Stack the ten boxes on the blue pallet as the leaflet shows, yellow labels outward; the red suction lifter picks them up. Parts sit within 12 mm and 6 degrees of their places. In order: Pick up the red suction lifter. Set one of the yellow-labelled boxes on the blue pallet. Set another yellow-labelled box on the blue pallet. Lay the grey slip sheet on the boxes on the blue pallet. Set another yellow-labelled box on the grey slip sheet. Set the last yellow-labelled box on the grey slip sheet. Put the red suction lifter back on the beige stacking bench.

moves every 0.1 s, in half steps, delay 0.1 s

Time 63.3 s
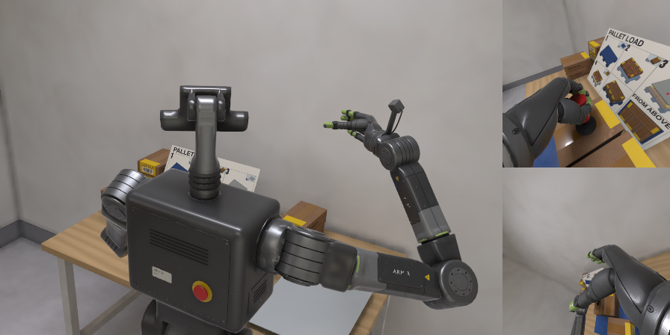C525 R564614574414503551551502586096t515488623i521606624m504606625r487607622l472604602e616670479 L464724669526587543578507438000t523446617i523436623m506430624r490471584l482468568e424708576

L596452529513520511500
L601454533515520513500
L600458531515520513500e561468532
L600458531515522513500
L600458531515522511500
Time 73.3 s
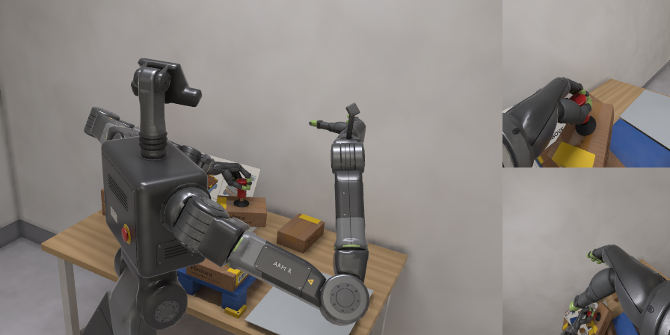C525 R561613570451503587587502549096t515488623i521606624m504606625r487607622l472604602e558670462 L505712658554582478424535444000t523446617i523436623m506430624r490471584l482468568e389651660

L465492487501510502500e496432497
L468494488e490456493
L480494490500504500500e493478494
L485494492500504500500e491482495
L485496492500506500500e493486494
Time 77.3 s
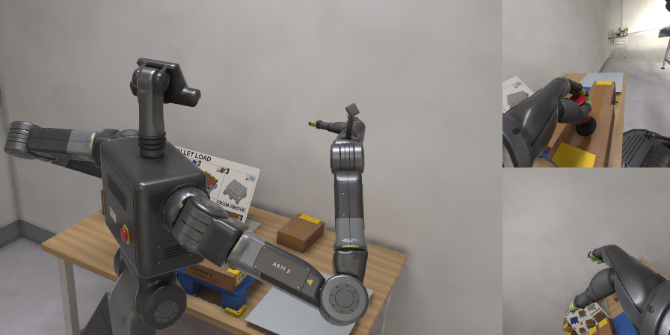C525 R560613569451503587587502549096t515488623i521606624m504606625r487607622l472604602e558670462 L439724622537581455407535486000t523446617i523436623m506430624r490471584l482468568e347652607

Le501498502
L502496499
hold
hold
hold
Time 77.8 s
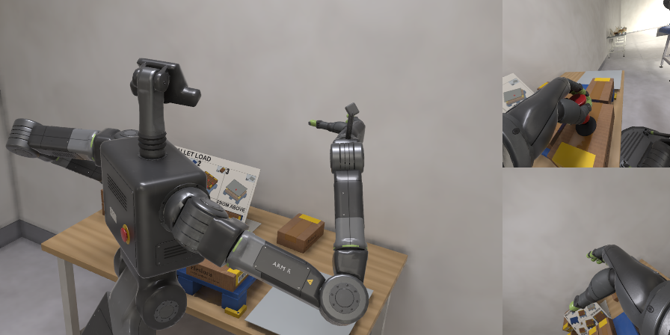C525 R560613569451503587587502549096t515488623i521606624m504606625r487607622l472604602e558670462 L439725621536582455407534487000t523446617i523436623m506430624r490471584l482468568e348652607

L512500503502498499500
L521506503e507506523
L529508504503498496500e512506534
L529510504
L528512507
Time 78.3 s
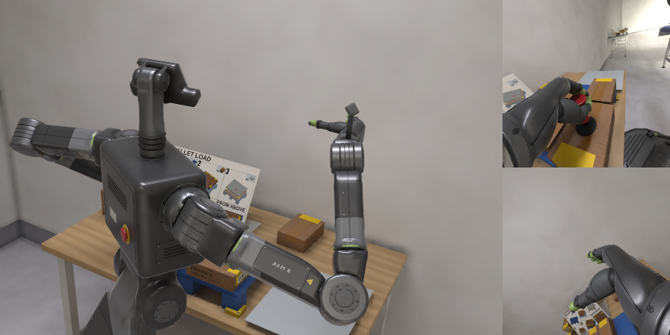C525 R561613570451503587587502549096t515488623i521606624m504606625r487607622l472604602e558670462 L444727622538582456408536487000t523446617i523436623m506430624r490471584l482468568e349653613

L528514507
L520516504
L510514502
L503512501
L503510501501500502500
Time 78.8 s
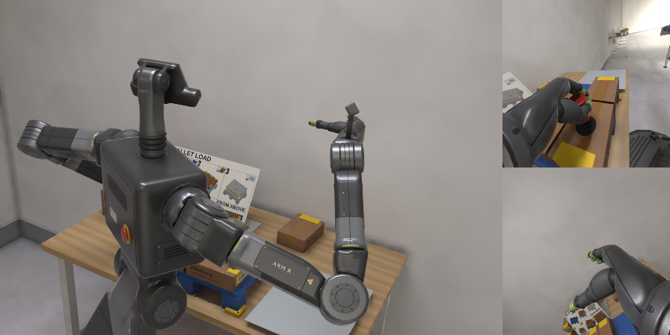C525 R560613570451503587587502549096t515488623i521606624m504606625r487607622l472604602e558670462 L448731624538581456408536487000t523446617i523436623m506430624r490471584l482468568e351657617

L505508502501500511500
L511506504499500521500
L515504504496500529500
L520504504495500531500
L520506504495500531500
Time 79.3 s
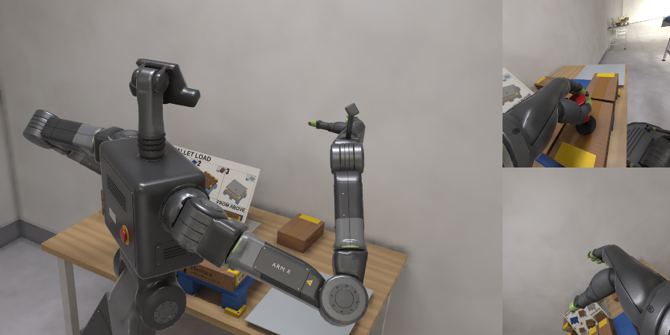C525 R560613569451503587587502549096t515488623i521606624m504606625r487607622l472604602e558670462 L449730624526586455403522486000t523446617i523436623m506429624r490471583l482468568e356648629

L518506505496498529500
L514506502495500522500
L509506500497500517500
hold
hold
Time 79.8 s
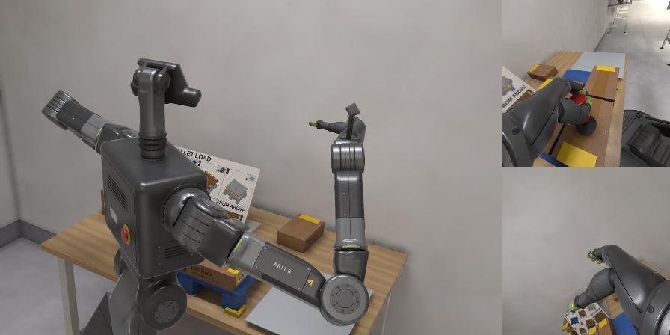C525 R561613569451503587587502549096t515488623i521606624m504606625r487607622l472604602e558670462 L452730624512587453401506486000t523445617i523436623m506430624r490471583l482468568e365639640

hold
L498482501
L501452502e485472478
L503418501e477462460
L502404499e475454452
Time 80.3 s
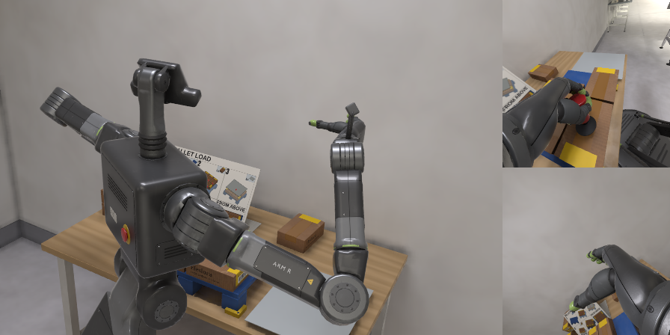C525 R561613570451503587587502549096t515488623i521606624m504606625r487607622l472604602e558670462 L452722625512587453401506486000t523445617i523436623m506430624r490471583l482468568e362635636

L501398497e476452447
L504398498e478458448
L503396501e479468446
L503394501e479474446
L503396501e481482449
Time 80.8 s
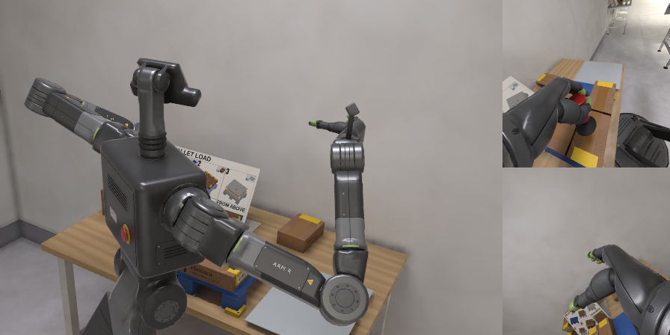C525 R561613569451503587587502549096t515488623i521606624m504606625r487607622l472604602e558670462 L452696625511587453401505486000t523445617i523436623m506430624r490471583l482468568e357624621

L504400500e485488458
L504414500e488494470
L504432503
L504462503
hold
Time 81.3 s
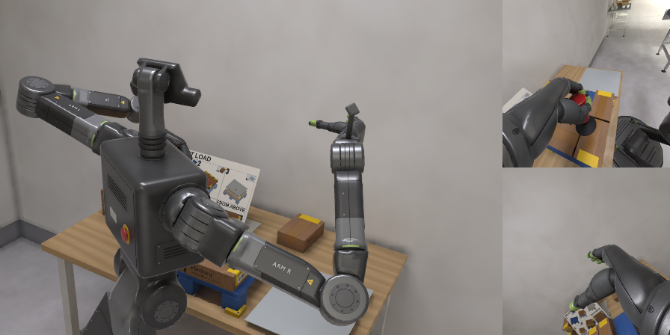C525 R561613569451503587587502549096t515488623i521606624m504606625r487607622l472604602e558670462 L452677625511587453401505486000t523445617i523436623m506430624r490471583l482468568e354622614

hold
hold
hold
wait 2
L505498502
L507498501
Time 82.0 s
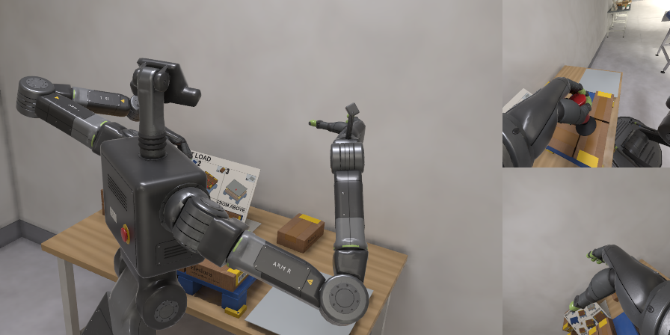C525 R561613569451503587587502549096t515488623i521606624m504606625r487607622l472604602e558670462 L452677625512587452401505486000t523445617i523436623m506430624r490471583l482468568e354622614

hold
hold
hold
L524494513500498491500
L547490529503498483500
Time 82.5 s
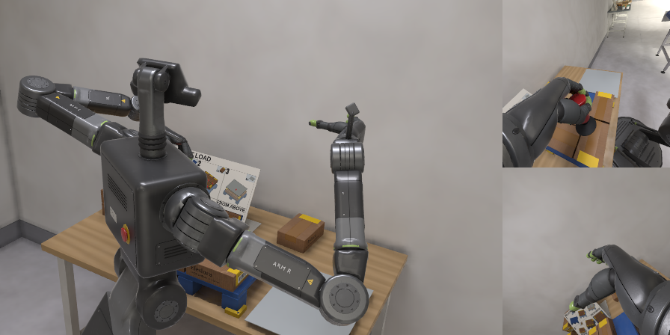C525 R561613569451503587587502549096t515488623i521606624m504606625r487607622l472604602e558670462 L454677626513587453401507485000t523445617i523436623m506430624r490471583l482468568e355623616

L569484545505496473500
L584482553507494468500e525542568
L592482556507492468500e529544572
L592482556507490468500e537542571
L592480556505486469500e542538566
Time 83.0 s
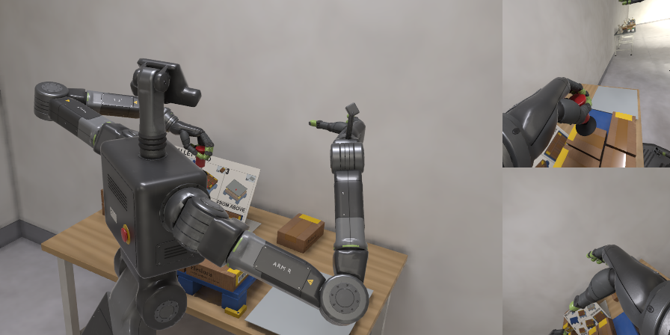C525 R561613570451503587587502549096t515488623i521606624m504606625r487607622l472604602e558670462 L474673639537583459407532482000t523445617i523436623m506430624r490471583l482468568e361632633

L594482555505484467500e546542565
L596484555504484470500e552538564
L594486555504482471500e552538560
L594490555503480472500
L592490554503478474500
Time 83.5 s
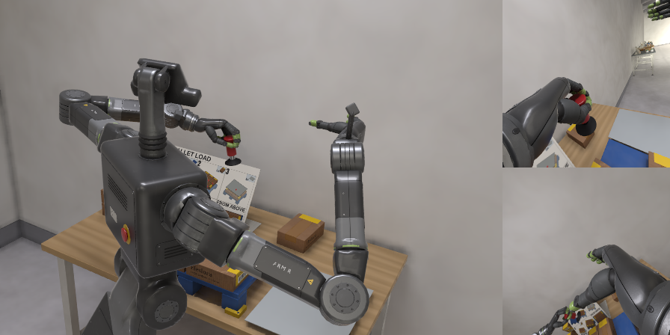C525 R561613570451503587587502549096t515488623i521606624m504606625r487607622l472604602e558670462 L498669655562572469422555471000t523445617i523436623m506430624r490471583l482468568e374642650

L576498544501480479500
L557500533500482485500
L548500528499484489500
L547500525500484491500
L547502525498484492500
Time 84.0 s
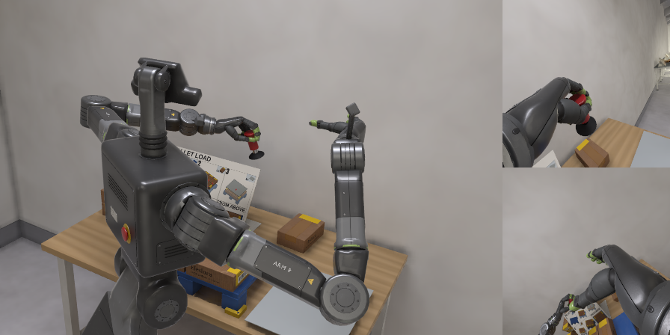C525 R561613570451503587587502549096t515488623i521606624m504606625r487607622l472604602e558670462 L514669665575563479434564461000t523445616i523436623m506430624r490471583l482468568e386647658

L548506526498482492500e541532521
Re502504504 L548510528499482494500e542546518
L551514529497482495500e545554516
L565526536495474494500
L583540541493466494500
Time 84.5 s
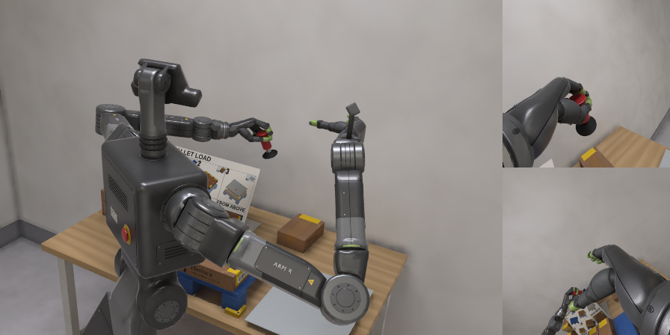C525 R561613570451503587587502549096t515488623i521606624m504606625r487607622l472604602e558670462 L527672674581558490446567449000t523445616i523435623m506430624r490471583l482468568e397659663

L587550535490464498500
L583560527490462502500
L574570516488464508500
L567576506488464512500
L557580495488468517500e591552482
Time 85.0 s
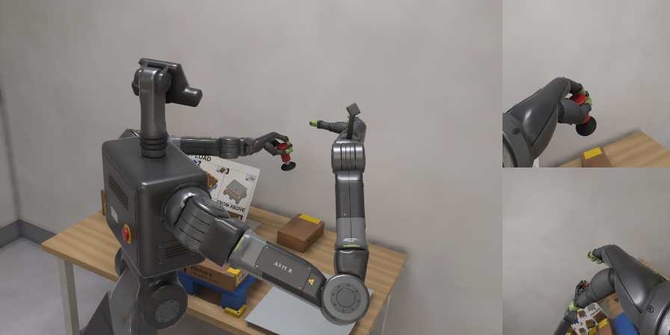C525 R561614570451503587587502549096t515488623i521606624m504606625r487607622l472604602e558670462 L547689682579561509463558428000t523445616i523435623m506430624r490471583l482468568e421678664

L551584483487470519500e589546478
L542584472488472521500e583540475
L537588465488474526500e579538470
L534590473489480525500e573534468
L533592489490486520500e564530468
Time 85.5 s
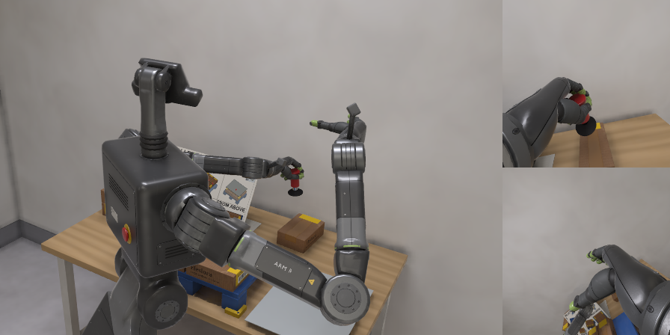C525 R561614570451503587587502549096t515488623i521606624m504606625r487607622l472604602e558670462 L557713677562576517471543414000t523445616i523435623m506430624r490471583l482468568e441688658

L533592520494492511500e550526470
L533586547498496505500e543520473
L533586562e542518472
L531580563e546516470
L525566550e544512471
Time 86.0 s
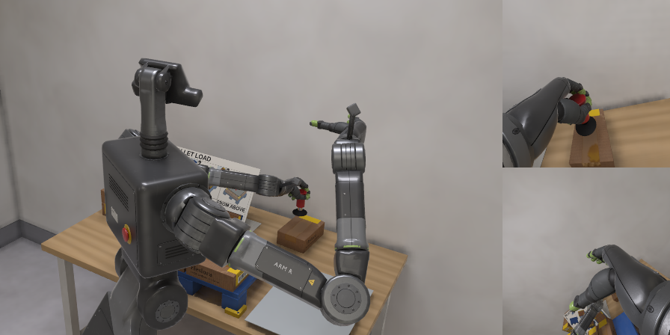C525 R561614570451503587587502549096t515488623i521606624m504606625r487607622l472604602e558670462 L566736688557581517472538412000t523445616i523435623m506430624r490471583l482468568e453694651

L519546535e537508476
L509522520e524504485
Le508500494
hold
hold
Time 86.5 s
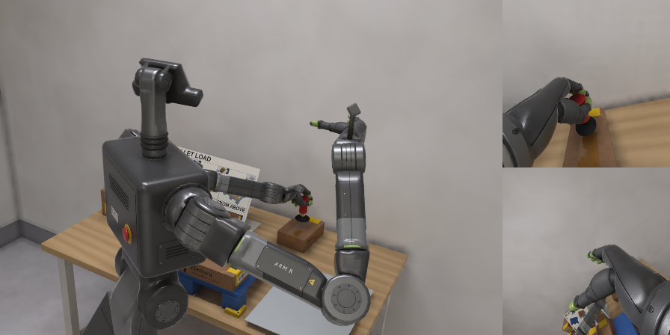C525 R561614570451503587587502549096t515488623i521606624m504606625r487607622l472604602e558670462 L568743693557580517472538412000t523445616i523435623m506430624r490471583l482468568e458695648

hold
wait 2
L496496500
hold
L496496500
hold
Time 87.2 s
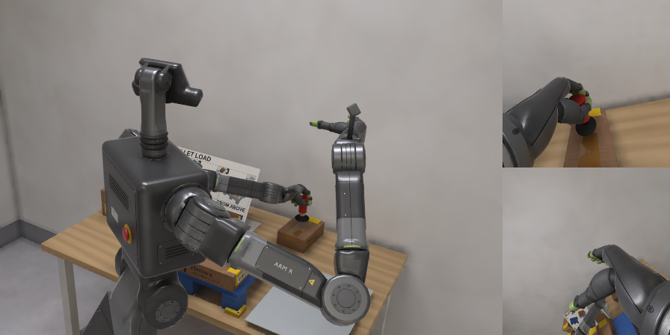C525 R561614570451503587587502549096t515488623i521606624m504606625r487607622l472604602e558670462 L568742693557580517472538412000t523445616i523435623m506430624r490471583l482468568e458695648

hold
L499510498502502499500
L498524496503502501500
L498534496503502501500
L499534498504502500500
L499530498
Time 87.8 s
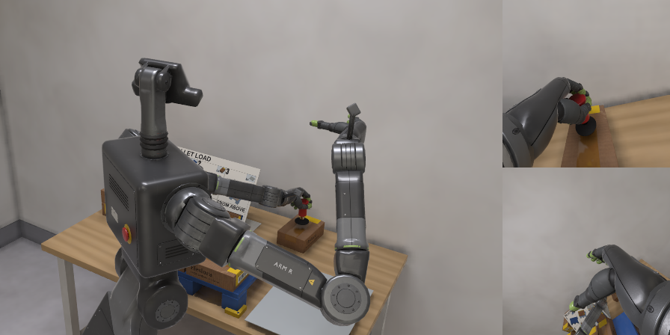C525 R561614570451503587587502549096t515488623i521606624m504606625r487607622l472604602e558670462 L568748693557580517471540413000t523445616i523435623m506430624r490471583l482468568e460697645

L498524496500502500500
L498514501496500502500
L500506504495500503500
L498504505493500503500
L498502505
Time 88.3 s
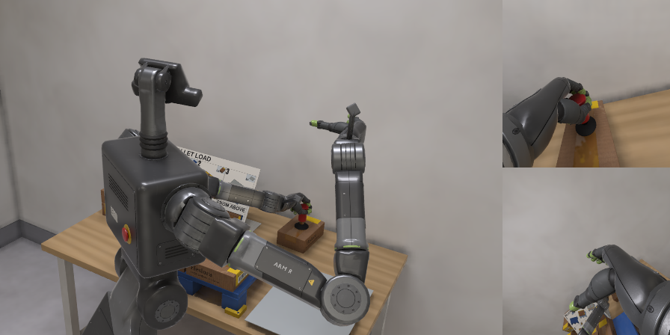C525 R561613569451503587587502549096t515488623i521606624m504606625r487607622l472604602e558670462 L568751693556581516469538413000t523444616i523435623m506430624r490471583l482468568e462697644

L497494504
L496480502502498499500
L497460499
L496438497503500496500e482480528
L496432497
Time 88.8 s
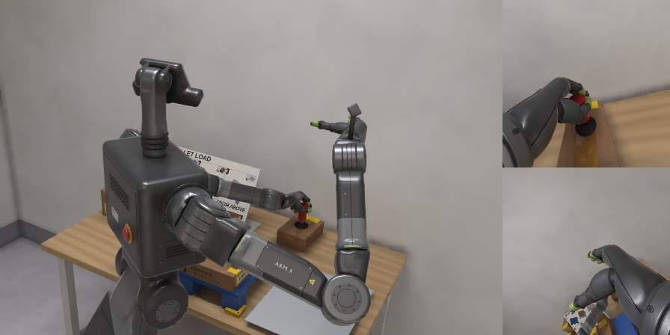C525 R562614570451503587587502549096t515488623i521606624m504606625r487607622l472604602e558670462 L569748693556581515470537412000t523444616i523435623m506430624r490471584l482468568e459696647

L496438497502500499500
L498458496
hold
hold
hold
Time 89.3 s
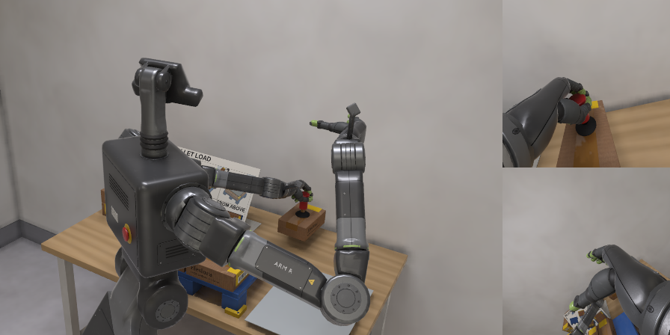C525 R561614570451503587587502549096t515488623i521606624m504606625r487607622l472604602e558670462 L568738693557581516470538413000t523444616i523435623m506430624r490471584l482468568e457693650

hold
hold
hold
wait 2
L484484479
L468474460
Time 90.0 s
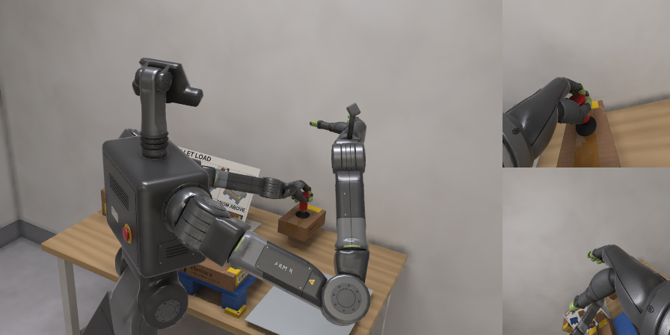C525 R561614570451503587587502549096t515488623i521606624m504606625r487607622l472604602e558670462 L568738693557581516470538413000t523444616i523435623m506430624r490471584l482468568e456693650

L450464440501498502500
L443458430e446502521
L440458422501498502500e449500517
L438460419e454500515
L438464419500498500500e458502509
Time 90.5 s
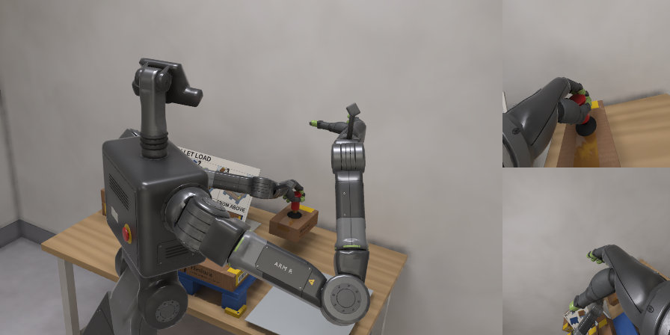C525 R561613570451503587587502549096t515488623i521606624m504606625r487607622l472604602e558670462 L556730676556581517471538412000t522444616i523435623m506430624r490471584l482468568e442694654

L437470417500496500500e462506504
L435478418e467510500
L433486417503498501500e470514496
L433490417503498501500e474516492
L434492414501498502500e479518488
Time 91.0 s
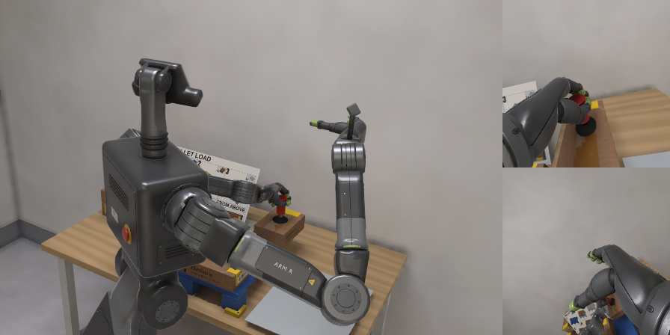C525 R561614570451503587587502549096t515488623i521606624m504606625r487607622l472604602e558670462 L541726655556581519473539412000t522444616i523435623m506430624r490471584l482468568e433697654

L434492416e484520485
L437492417501498502500e488524484
L445492429500496500500e494522483
L457492445
L475496470
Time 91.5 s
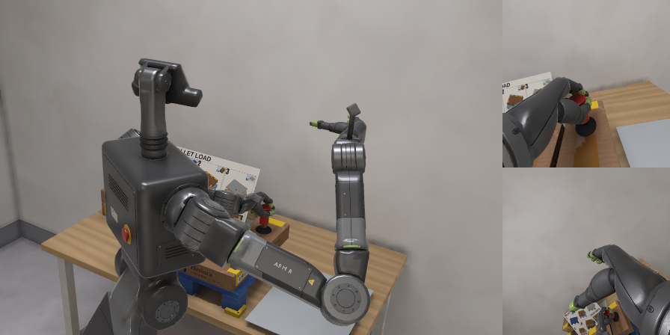C525 R561614570451503587587502549096t515488623i521606624m504606625r487607622l472604602e558670462 L527725635555581520475539411000t522444616i523435623m506430624r490471584l482468568e430702650

L490496489
hold
hold
hold
hold
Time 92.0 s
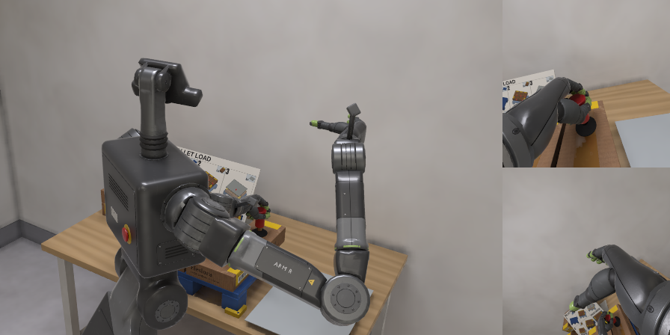C525 R561614570451503587587502549096t515488623i521606624m504606625r487607622l472604602e558670462 L525725633555581520475539411000t522444616i523435623m506430624r490471584l482468568e430703649

L497498499
hold
hold
hold
L481504493503500501500
L466516489
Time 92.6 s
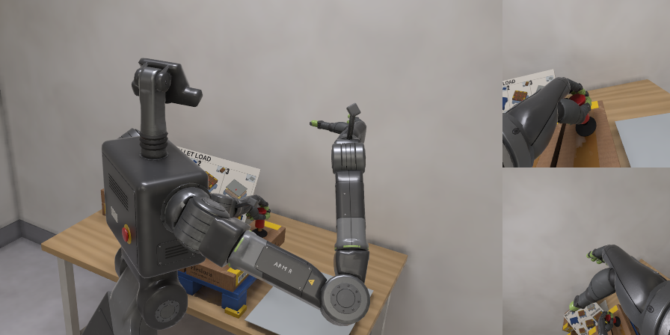C525 R561614570451503587587502549096t515488623i521606624m504606625r487607622l472604602e558670462 L525725633555581520475539411000t522444616i523435623m506430624r490471584l482468568e429703649

L459520488
L467516491502500499500
L480514494
L489516496
L496514500
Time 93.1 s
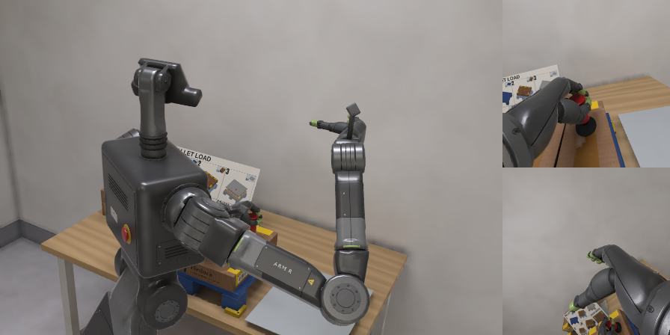C525 R561614570451503587587502549096t515488623i521606624m504606625r487607622l472604602e558670462 L518731631555581521475540412000t522444616i523435623m506430624r490471584l482468568e424704648

L498510501
L500506504491500504500
L501504511481500507500e497482517
L501502517473500508500
L503502521471500509500
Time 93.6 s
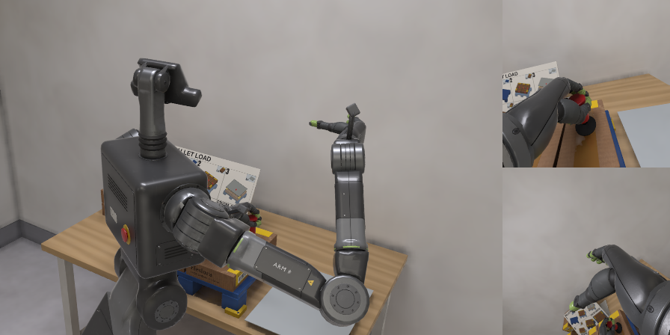C525 R561613569451503587587502549096t515488623i521606624m504606625r487607622l472604602e558670462 L518731631554583515475533409000t522444616i523435623m506430624r490471584l482468568e423702650

L503502521471500509500
L503502521473500508500
L501504517477500507500
L501504511484500503500
L498506505490500502500
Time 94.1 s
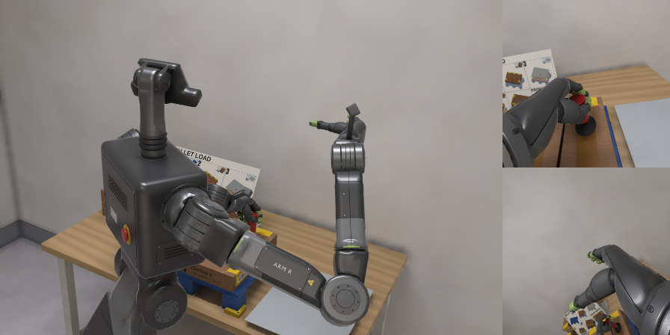C525 R561614569451503587587502549096t515488623i521606624m504606625r487607622l472604602e558670462 L519730635550587498474513404000t522444616i523435623m506430624r490471584l482468568e421697654

hold
hold
hold
L504480494
L511456486501502502500
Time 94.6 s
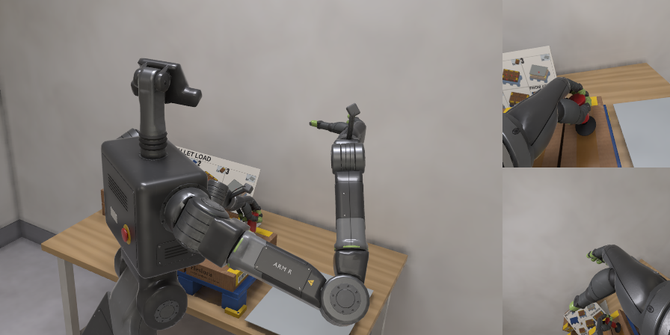C525 R561613569451503587587502549096t515488623i521606624m504606625r487607622l472604602e558670462 L519730635550587496474510404000t522444616i523435623m506430624r490471584l482468568e421697654

L537452461507502497500e565518487
L560476435512502497500e594538465
L576500416514504496500e607548446
L577516414514504496500e600544436
L572534418514504496500e583540433
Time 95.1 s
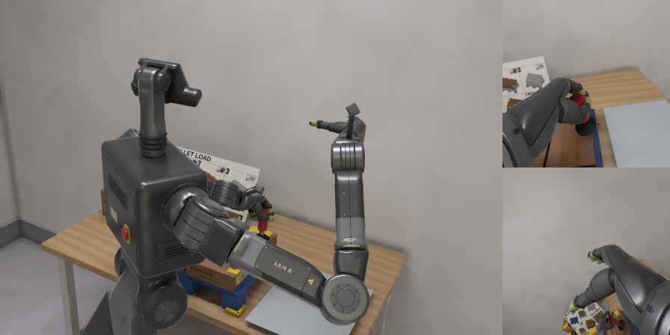C525 R561613570451503587587502549096t515488623i521606624m504606625r487607622l472604602e558670462 L532724622551586501472518406000t522444616i523435623m506430624r490471584l482468568e443705645

L569546421513502494500e574536430
L565554426513502494500e565530430
L565556426514504496500e561524427
L565556426514504496500e559520424
L565556426514504496500e558516420
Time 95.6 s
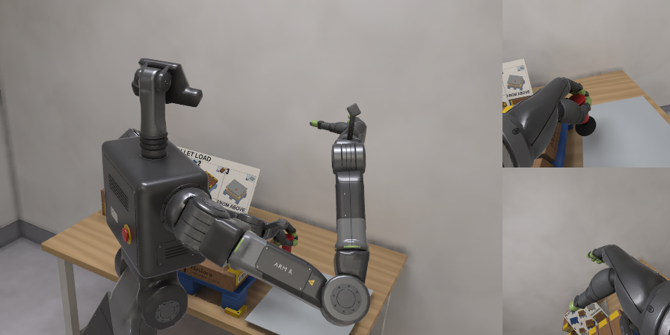C525 R561614569451503587587502549096t515488623i521606624m504606625r487607622l472604602e558670462 L551737604554584510470530409000t522444616i523435623m506430624r490471584l482468568e461712628

L565556426514504496500e556510417
L562554429512504497500e553504416
L552546441509502496500e546500423
L539534455507502497500e539492442
L520518477e526490470
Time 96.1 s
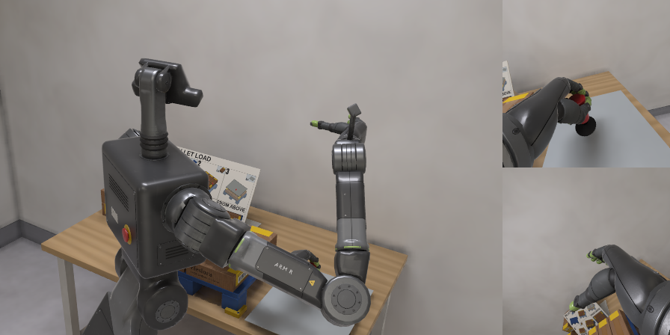C525 R562614569451503587587502549096t515488623i521606624m504606625r487607622l472604602e558670462 L567750587557581517469540414000t522444616i523435623m506430624r490471584l482468568e474713609

L506506493
hold
hold
hold
hold
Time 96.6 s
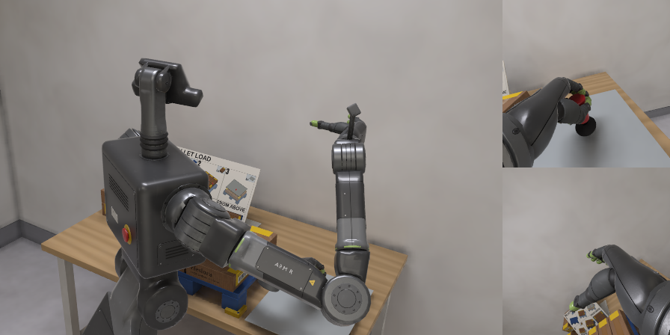C525 R561614569451503587587502549096t515488623i521606624m504606625r487607622l472604602e558670462 L569752585557580518468541415000t522444616i523435623m506430624r490471584l482468568e475712608

L498522501497498499500e510494498
L497546504496496497500e509496491
L498546505e505500487
L497532504e499504487
L499514503496500500500e498502496
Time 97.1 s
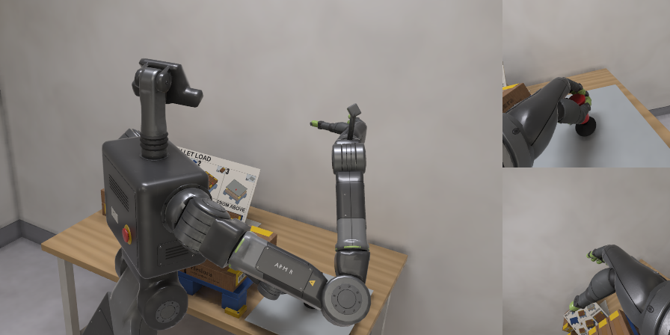C525 R561614569451503587587502549096t515488623i521606624m504606625r487607622l472604602e558670462 L569760586558580518471541413000t522444616i523435623m506430624r490471584l482468568e476712606

L498506505492500502500
L498506505493500503500
L498502505495500503500
L499494503
L499480503500500500500
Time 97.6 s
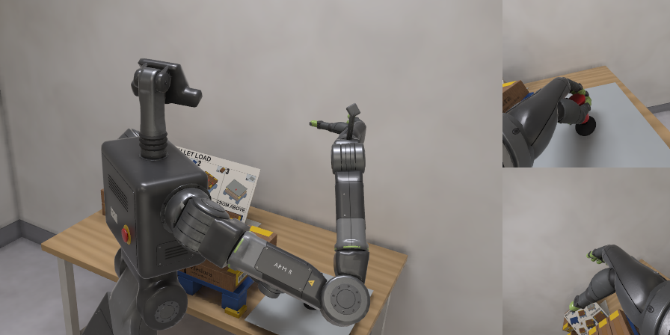C525 R561614569451503587587502549096t515488623i521606624m504606625r487607622l472604602e558670462 L569760586557581514470537412000t522444616i523435623m506430624r490471584l482468568e476712607

L498460501504500498500
L496444500
L495440498
L497448499
L498466501
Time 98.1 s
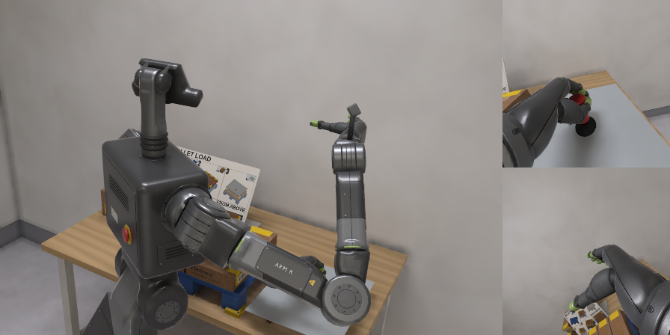C525 R561614569451503587587502549096t515488623i521606624m504606625r487607622l472604602e558670462 L569749586557581515470538413000t522444616i523435623m506430624r490471584l482468568e477710610

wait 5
L496498502
hold
hold
L498496501
hold
hold
L495470503502508499500
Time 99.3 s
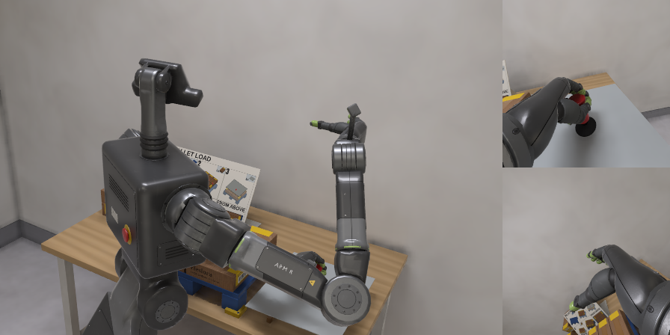C525 R561614569451503587587502549096t515488623i521606624m504606625r487607622l472604602e558670462 L569747586557581516470538413000t522443616i523435623m506430624r490471584l482468568e477710611

L490440502502518499500
L486412504500528500500
L485404505500534500500e490470573
L483418506500536500500e487466577
L483446506500538500500e480468571
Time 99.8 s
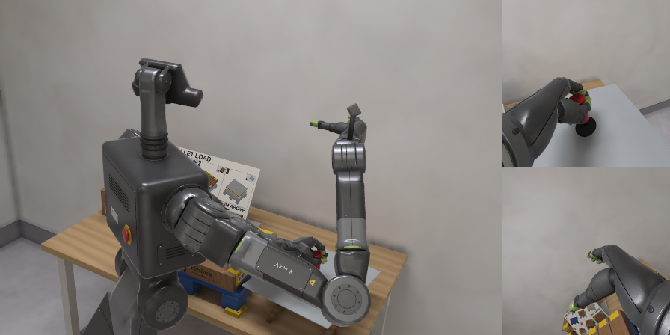C525 R561614569451503587587502549096t515488623i521606624m504606625r487607622l472604602e558670462 L567730586559580504453539421000t522443616i523435623m506430624r490471583l482468568e474705626

L483470506500540500500e472474568
L483478506501540497500e469472565
L483484506501540497500
L483484506500540500500
L482486508500540500500
